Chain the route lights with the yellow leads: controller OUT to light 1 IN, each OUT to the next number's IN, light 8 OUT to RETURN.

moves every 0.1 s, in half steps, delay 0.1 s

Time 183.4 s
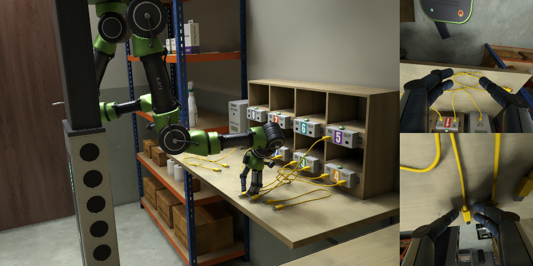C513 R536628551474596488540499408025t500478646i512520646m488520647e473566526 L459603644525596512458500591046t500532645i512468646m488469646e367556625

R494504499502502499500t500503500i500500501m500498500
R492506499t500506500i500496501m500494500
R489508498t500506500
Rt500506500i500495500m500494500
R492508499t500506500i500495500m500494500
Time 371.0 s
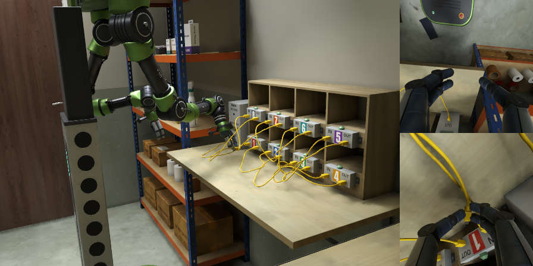C513 R534619671541590518512476596006t500490643i512513646m488513646e465557606 L440604687523597510458501591046t500532645i512469647m488469647e348558671

R443442537525480494500t500525485i500476488m500476488
R458450538534476502500
R468454538543470508500
R477456537549468513500t500522488i500478490m500478490
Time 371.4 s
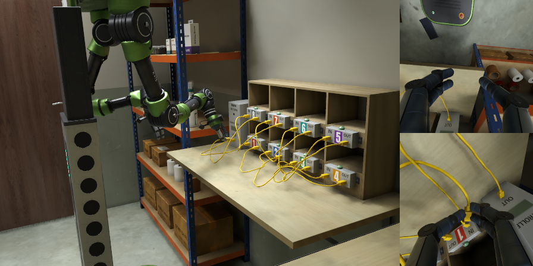C513 R523608679542583536499460592005t500491643i512513646m488513646e458562599 L440604687523597510458501591046t500532645i512469647m488469647e349558671

R478454538553468515500t500524486i500476488m500476488
R481454539555470514500
R482458540556472511500
R487460539557474510500
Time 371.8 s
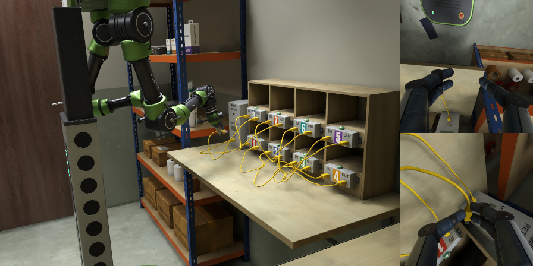C513 R519600687527570566487435575005t500491643i512513646m488513647e456565592 L440604687523597510458501591046t500532645i512469647m488469647e349558671

R490462540559474509500
R494464539559476509500
R498466541559476509500
R508466544559476509500
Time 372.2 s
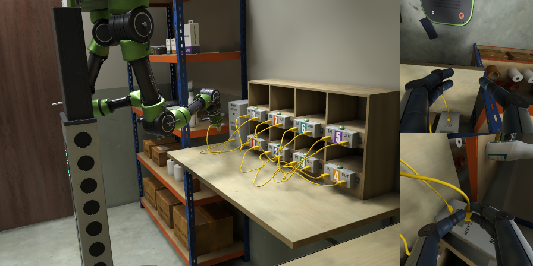C513 R517593695512545589482413546005t500491643i512513646m488513647e455566586 L440604687523597510458501591046t500532645i512469647m488469647e349558671

R519468546557478510500
R539476543546482508500
R556484538535488507500
R559492529521492505500
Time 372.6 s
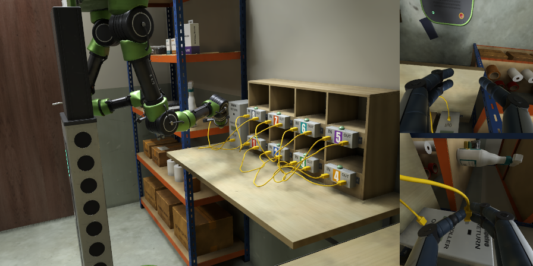C513 R520587703497514599483402513005t500491643i512513646m488513647e459565587 L440603687523597510458501591046t500532645i512469647m488469647e349558671

R547496520511496502500
R527498510t500522488i500478490m500478490
Rt500517491i500482492m500482492
R502498499t500517492i500483492
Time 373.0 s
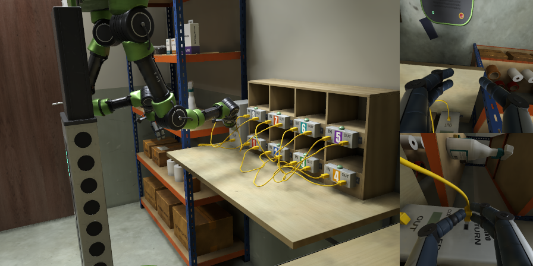C513 R528586707494504600484401503005t500491643i512513646m488513647e466562593 L440604687523597510458501591046t500532645i512469647m488469647e348558671

hold
hold
hold
hold
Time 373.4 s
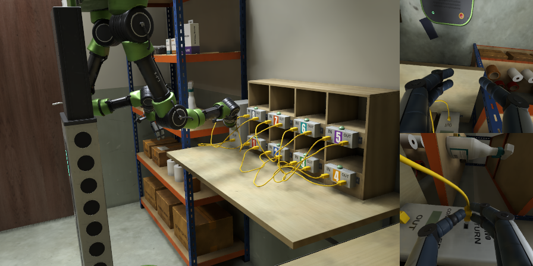C513 R529586707494504600484401503006t500491643i512513646m488513647e467562593 L440603687523597510458501591046t500532645i512469647m488469647e348558671

hold
hold
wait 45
R504502499512496506500
R511504502524494509500
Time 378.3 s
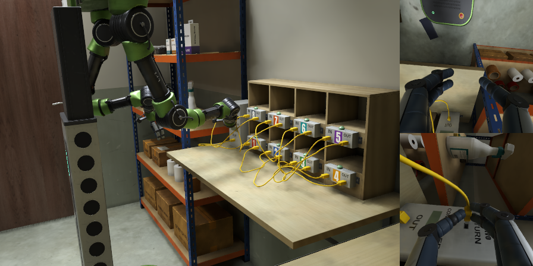C513 R529586707494504600484401503006t500491643i512513646m488513647e467562593 L440604687523597510458501591046t500532645i512469647m488469647e348558671

R517504503524494509500
R518502504
R515498504
R514498505
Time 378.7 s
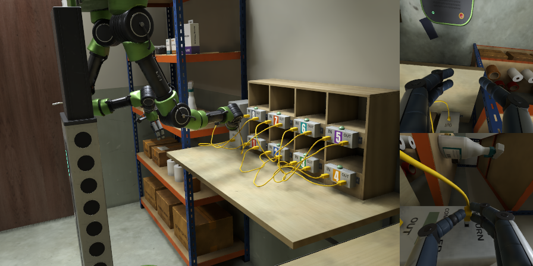C513 R531586708491493599488401492006t500491643i512513646m488513647e470560594 L440604687523597510458501591046t500532645i512469647m488469647e348558671

R512496503
R511498504
Rt500519491i500482492m500481492
Rt500521488i500479490m500479490
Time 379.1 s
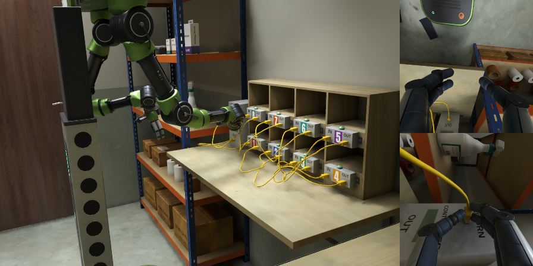C513 R533586709491492599488401491006t500491643i512513646m488513647e472559596 L440603687523597510458501591046t500532645i512469647m488469647e348558671

Rt500524486i500477489m500477488
Rt500525485i500476488m500475487
Rm500475488
Rt500524486
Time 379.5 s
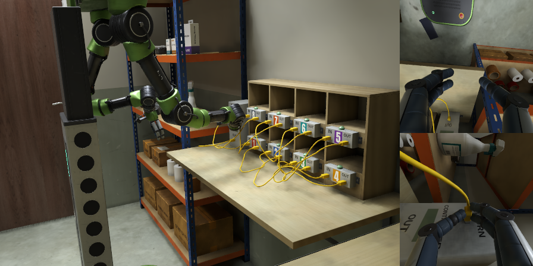C513 R533587709491492599488401491005t500491643i512513646m488513647e472559596 L440603687523597510458501591046t500532645i512469647m488469647e349558671

hold
R508498504
R514498505
R518498507
R518498507
R519496509
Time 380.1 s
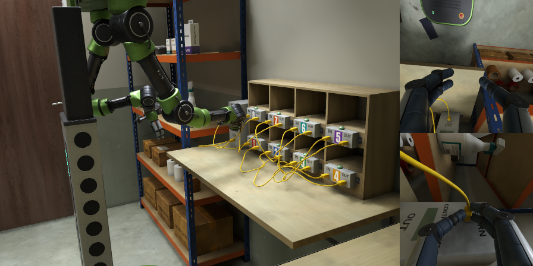C513 R534587709491492599488401491005t500491642i512513646m488514647e474558597 L440603687523597510458501591046t500532645i512469647m488469647e349558671

R523496511
R520496510501500502500
R516498508
hold
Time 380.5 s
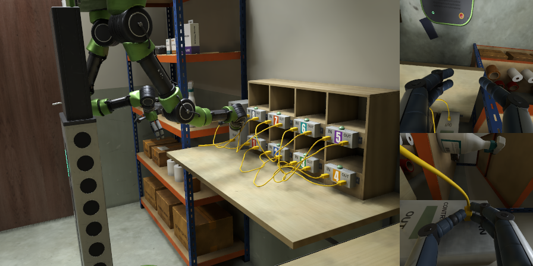C513 R536587710491492599488401491005t500491642i512513646m488513647e475557598 L439603687524597510458501591046t500532645i512469647m488469647e349558671

hold
hold
R507498502i500476489m500476488
R500498500t500513493i500485493m500485493
R499498498t500493500i500503498m500503498
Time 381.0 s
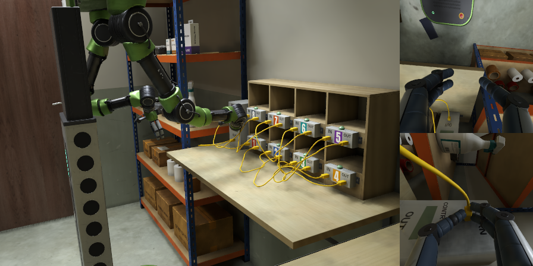C513 R536587710491492599488401491005t500491642i512513646m488514647e475557598 L439603687524597510458501591046t500532645i512469647m488469647e349558671

Rt500478503i500516500m500516500
R499498496t500476503i500518500m500518500
R497498492i500516501m500515501
R495498484t500493501i500507501m500506500
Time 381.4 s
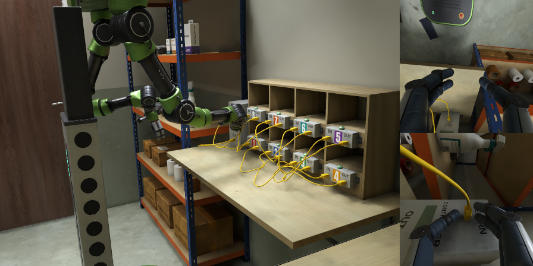C513 R536587710492491599489401491033t500474645i512525646m488525646e474558597 L440604687523597510458501591046t500532645i512469647m488469647e349558671

R495498474i500502500
R496494464
R494486455t500501500i500499500
R490472456
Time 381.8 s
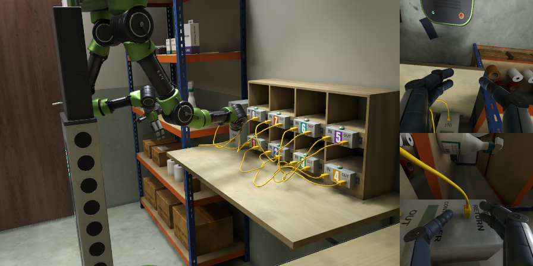C513 R535586706491492599489401491047t500467646i512531646m488531647e473559595 L440604687523597510458501591046t500532645i512469647m488469647e348558671

R485456459
R475446469499500498500
R466442470493500498500
R450448450476500495500
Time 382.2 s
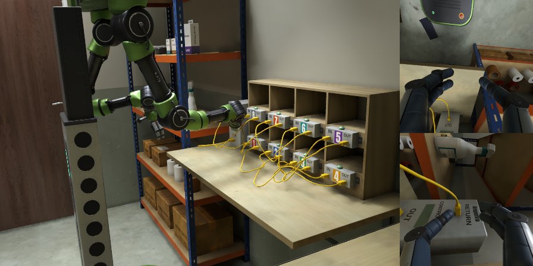C513 R533580699491492599489401491046t500468646i512531647m488531647e468562589 L440603687523597510458501591046t500532645i512469647m488469647e348558671

R441460419457500492500
R436484386435502486500
R439506366423504480500
R442524357420508472500
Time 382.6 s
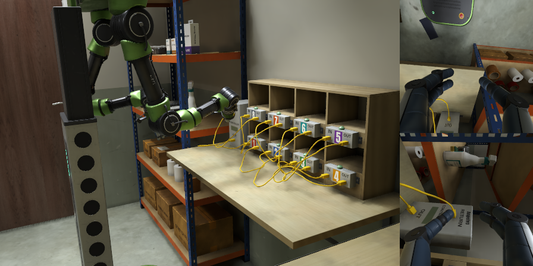C513 R524574688492514599485402513046t500468646i512531647m488531647e459566583 L440604687523597510458501591046t500532645i512469647m488469647e348558671

R442534357425510466500
R442540357431514457500
R440542358436516450500
R439542356438522446500
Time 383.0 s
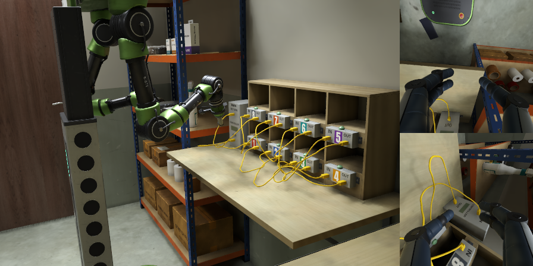C513 R514580664505556583471422555046t500468646i512531647m488531647e447569574 L440604687523597510458501591046t500532645i512469647m488469647e349558670

R439542356440526445500
R439544356436530447500
R443544358436528453500
R444544357446518468500
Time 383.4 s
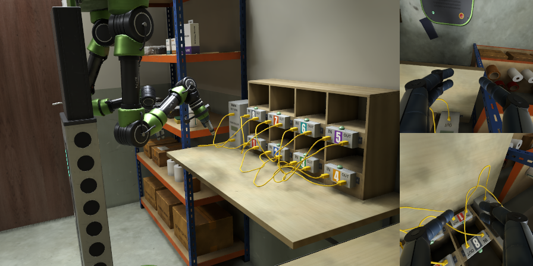C513 R505587642531574559462453579046t500468646i512531647m488531647e432569556 L440603687523597510458501591046t500532645i512469647m488469647e349558671

R447544358460504482500
R448546355467494499500
R449544356468490511500
R454540367467490522500
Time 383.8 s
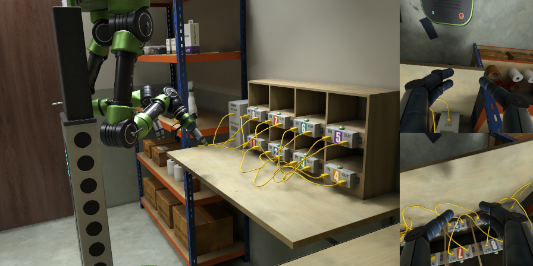C513 R496594617549581532464485592046t500468646i512531647m488531647e425563537 L440604687523597510458501591046t500532645i512469647m488469647e349558671

R461534387467490532500
R471526417470492534500
R481516444475494533500
R490508473485496523500
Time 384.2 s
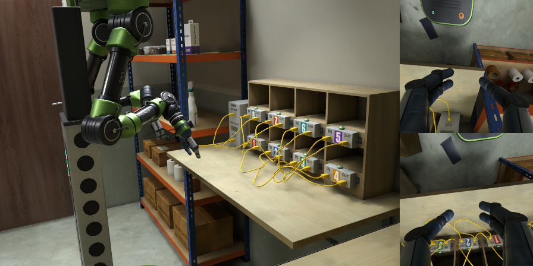C513 R487602593533593517459498591046t500468646i512531647m488531647e414557529 L440603687523597510458501591046t500532645i512469647m488469647e349558671

hold
R499502496
hold
hold
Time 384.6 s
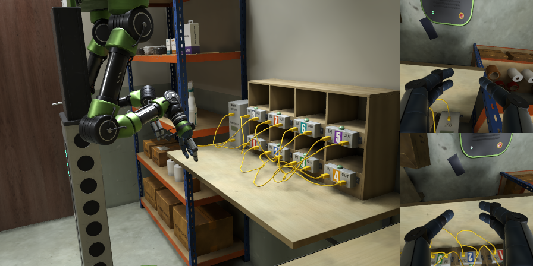C513 R486603590523597511457500590046t500468646i512531647m488531647e412558532 L440603687523597510458501591046t500532645i512469647m488469647e349558671

hold
hold
hold
hold
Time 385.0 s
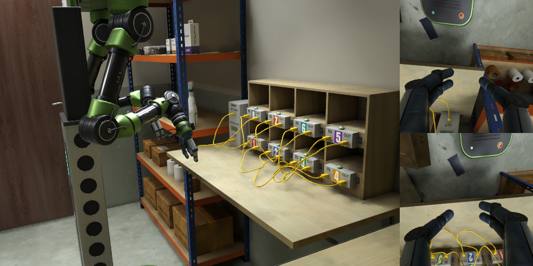C513 R486603589523597511457500590046t500468646i512531647m488531647e411558532 L440603687523597510458501591046t500532645i512469647m488469647e349558671

hold
hold
hold
hold
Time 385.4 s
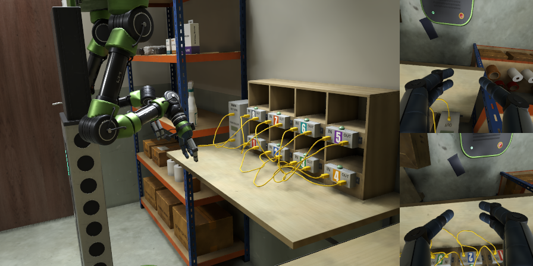C513 R486603589523597511457500590046t500468646i512531647m488531647e412558532 L440603687523597510458501591046t500532645i512469647m488469647e349558671

done
